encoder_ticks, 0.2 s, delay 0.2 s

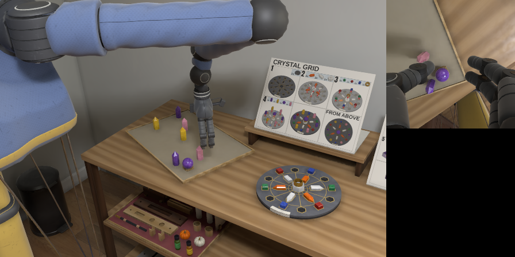R joints 90 47 -117 116 -66 -12 -73, 617 -270 149, 0 -1 -100, -64 -77 1, 56, tips 0 -40 177, 15 38 178, -15 38 178. Torso joints 902. Base. Camera -411 -1238 981, 62 62 -48, 68 -73 -7
3074,2581,711,3371,1297,1909,1216,56,0,-40,177,15,38,178,-15,38,178,902,0,0,2048

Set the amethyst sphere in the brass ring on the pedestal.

3013,2513,716,3388,1306,1851,1318,56,0,-40,177,15,38,178,-15,38,178,902,0,0,2048
